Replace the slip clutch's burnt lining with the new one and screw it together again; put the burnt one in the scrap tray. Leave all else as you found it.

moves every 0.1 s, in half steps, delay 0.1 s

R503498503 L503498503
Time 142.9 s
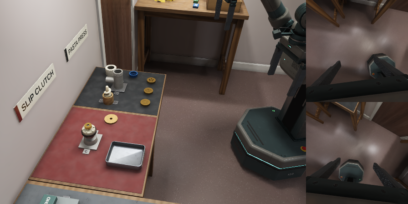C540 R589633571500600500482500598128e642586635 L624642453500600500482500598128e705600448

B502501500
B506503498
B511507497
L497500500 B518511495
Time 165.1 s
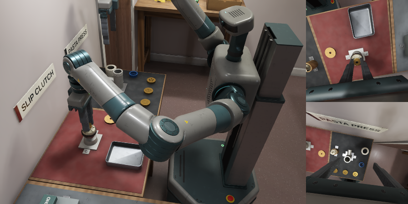C540 R452633523500600500509500600128e520586570 L443672418500600500481500402024e508632370

L502496501500492500500
L502496501500454500500e502490504
L502496501500410500500
L502496501500374500500e503482505
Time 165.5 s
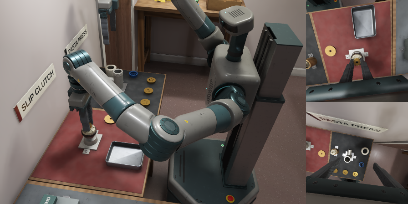C540 R452633523500600500509500600128e520586570 L443672418500600500502500400024e509630370

L502496501500360500500
L502496501500358500500e503482505
L502496501500358500500
L503496500500356500500e503484505
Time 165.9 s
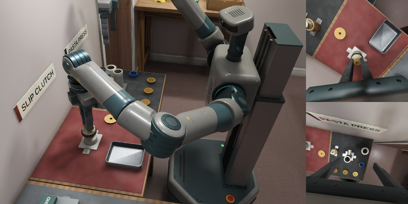C540 R452633523500600500509500600128e520586570 L443672418500600500574500433024e510628371

L503496500500356500500
L503496500500356500500e505480507
L504496501500356500500
L504496501500356500500
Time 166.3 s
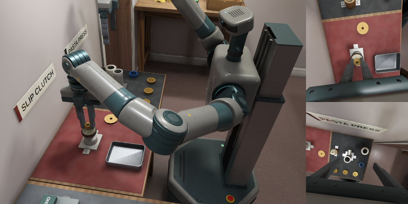C540 R452633523500600500509500600128e520586570 L443672418500600500600500510024e511625371

L504496501498356499500e504480508
L504496501498356499500
L504496501500356500500e505476509
L504496501500356500500
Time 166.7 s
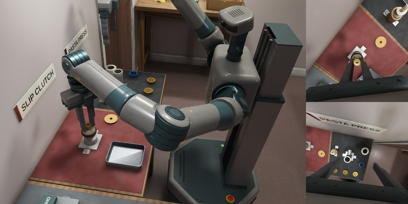C540 R452633523500600500509500600128e520586570 L443672418500600500559500580024e512621371

L504496501501358498500e505478509
L504496501501358498500
L504496501501356498500e507476511
L503496503501356498500
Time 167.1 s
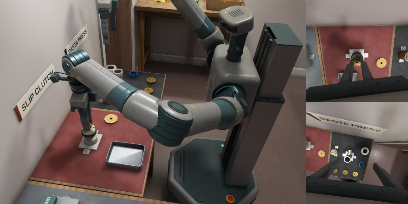C540 R452633523500600500509500600128e520586570 L443672418500600500481500598024e514618372

L505496504501356498500e507472513
L505494504500356500500
L505494504500356500500
L503494503500356500500e507474513
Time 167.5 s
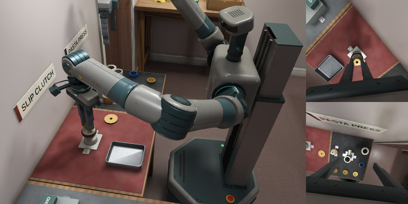C540 R452633523500600500509500600128e520586570 L443672418500600500414500551024e516613374

L503492503500358500500
L503492503500358500500e509466520
L503492503500364500500e508468519
L503492503500402500500e505476517
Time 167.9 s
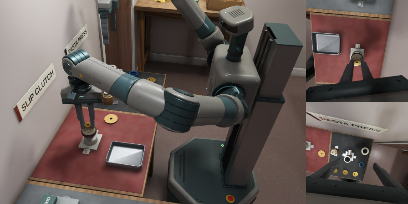C540 R452633523500600500509500600128e520586570 L443672418500600500404500472024e518608376

hold
L503492503500482500500
hold
hold
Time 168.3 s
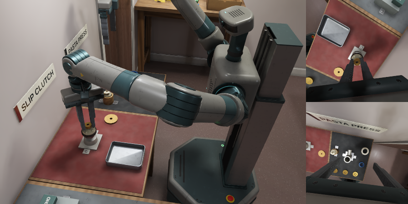C540 R452633523500600500509500600128e520586570 L443672418500600500413500450024e518607377

hold
L503496503
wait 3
L503494503500546500512e484532487
L503494503500592500500
L502496501500630500500
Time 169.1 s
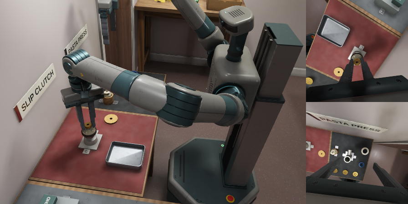C540 R452633523500600500509500600128e520586570 L443671418499600500408499461036e517610375

L502500501500640500500e482536488
L502500501500642500500
L503498503500642500500
L504498501500640500500e485526496
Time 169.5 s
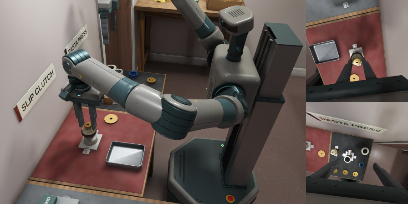C540 R452633523500600500509500600128e520586570 L443671418500600501408499539036e515616373

L503500500500636500500e492514501
L503500500500636500500
L502498501500638500500e489514501
L503498503500640500500
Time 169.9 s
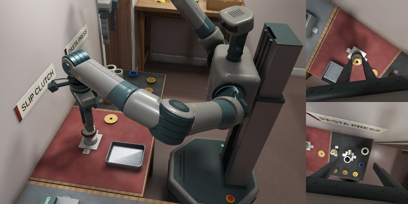C540 R452633523500600500509500600128e520586570 L443672418500600501464499593036e514619372

L503498503499642502500
L503498503499644502500e486520502
L502498501499644502500
L502498501500644500500
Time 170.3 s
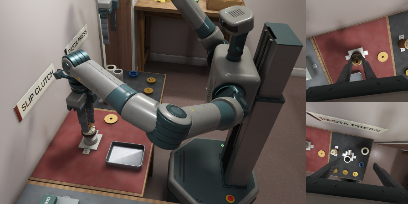C540 R452633523500600500509500600128e520586570 L443672418500600501545499589036e512622371

L502496501500644500500e486518502
L502498501500644500500
L502496501499642502500
L503498503499642502500e492514501
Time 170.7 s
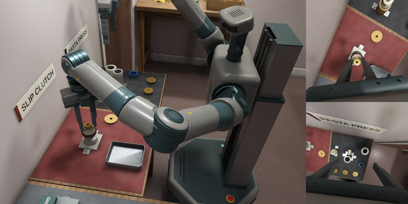C540 R452633523500600500509500600128e520586570 L443672418501600500596499527036e510625371

L502498501499642502500
L503498500500644500500
L502496501500644500500e490518500
L502498501500644500500
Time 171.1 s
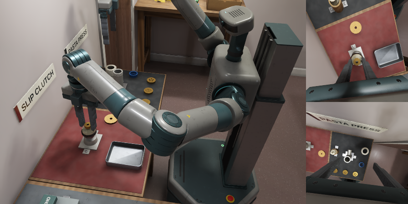C540 R452633523500600500509500600128e520586570 L443672418500600500585499447036e509628371

L502496501499640502500
L503498503500606500500
L503498503500560500500e495506503
hold
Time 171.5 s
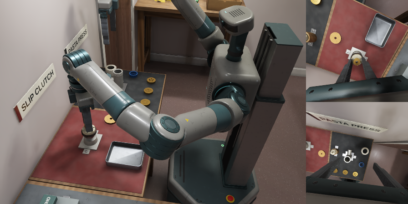C540 R452633523500600500509500600128e520586570 L443672418500600500527500404036e508631370

L503496503499506502463
hold
hold
L502498501
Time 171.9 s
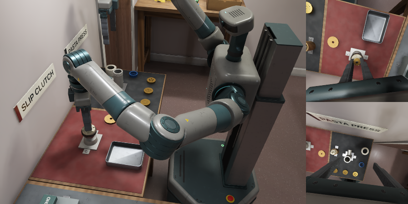C540 R452633523500600500509500600128e520586570 L443672418500600499522499402024e509630370

L502498501500496500500
L502498501500462500500
L502498501500418500500e499492504
L502498501500380500500
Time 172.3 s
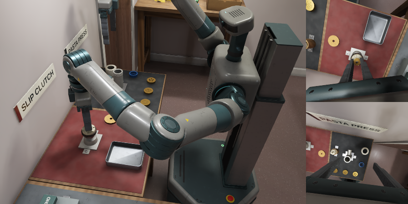C540 R452633523500600500509500600128e520586570 L443672418500600499539499408024e509630370

L502498501500362500500e503484505
L502498501500358500500
L503498500500356500500e506482505
L503498500500356500500
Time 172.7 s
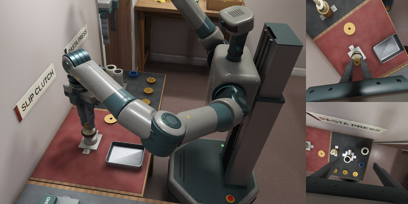C540 R452633523500600500509500600128e520586570 L443672418500600499594499465024e510627371

L503498500500356500500
L503498500500356500500e503482505
L504498501500356500500
L504498501500356500500e506478505
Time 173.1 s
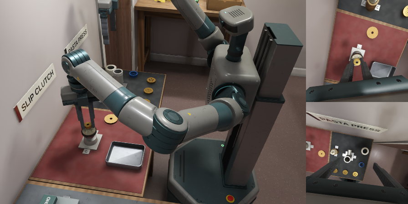C540 R452633523500600500509500600128e520586570 L443672418500600500589500546024e511624371

L504498501500356500500
L504498501500358500500e507480508
L504498501501358498500
L504498501501356498500e505478509
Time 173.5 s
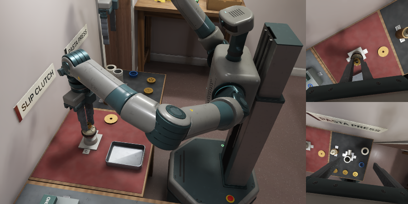C540 R452633523500600500509500600128e520586570 L443672418500600500526500597024e513621372

L504498501501356498500
L506498502501356498500
L505496504501356498500e507476511
L505496504501356498500
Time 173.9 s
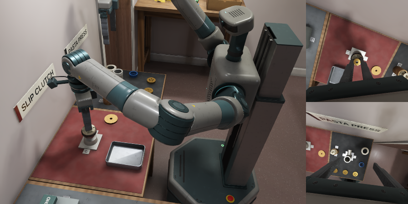C540 R452633523500600500509500600128e520586570 L443672418500600501446499584024e514617372

L505496504500356500500e507472513
L505494504500358500500
L505494504500358500500e507470516
L503494503500358500500
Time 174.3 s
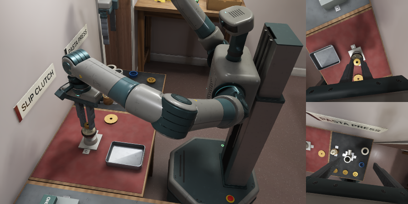C540 R452633523500600500509500600128e520586570 L443671418499600500401499516024e516612374

L503494503500360500500e509466520
L503494503500394500500
L503494503500438500500
hold
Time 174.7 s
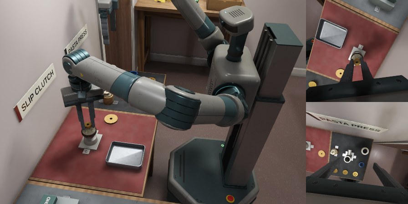C540 R452633523500600500509500600128e520586570 L443671418499600500412499453024e518608376

hold
hold
hold
L502494504500546500513e483530489
L502494504500592500500
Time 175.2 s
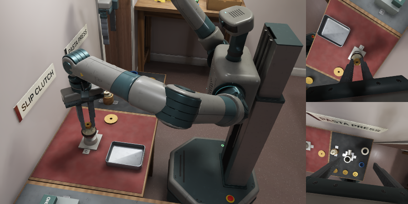C540 R452633523500600500509500600128e520586570 L443671418499600500411499455032e518608376

L503496503500630500500
L503500500500640500500e483538489
L503500500500642500500
L502500501500642500500e485526496
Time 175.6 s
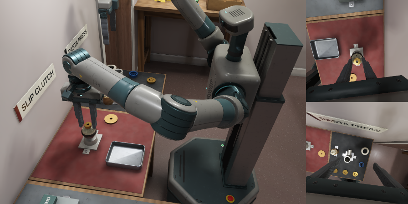C540 R452633523500600500509500600128e520586570 L443671418499600500405499530037e515615373

L503500503500640500500e488516498
L503500503500636500500
L503500503500636500500e489514501
L502500501500638500500
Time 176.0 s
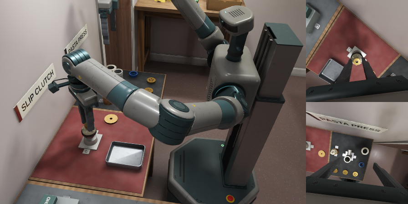C540 R452633523500600500509500600128e520586570 L443672418500600501455499589037e514618372

L502498501500642500500
L503498500500642500500e484522500
L502498501499644502500
L503498503499644502500
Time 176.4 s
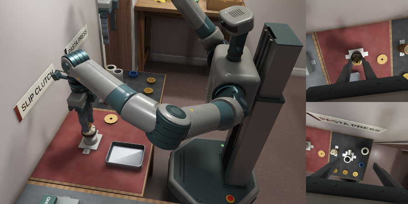C540 R452633523500600500509500600128e520586570 L443672418501600501535499594037e512622371

L503496503499644502500e489518501
L502498501500642500500
L503496500500642500500e490514502
L502498501500642500500
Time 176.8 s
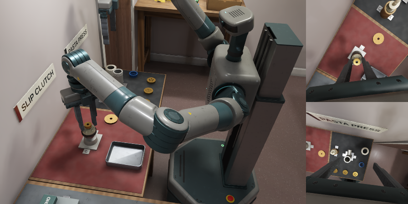C540 R452633523500600500509500600128e520586570 L443672418501600500593499537037e510625371

L502498501499644502500
L502498501499644502500e490516500
L503498503499644502500
L502496501500644500500
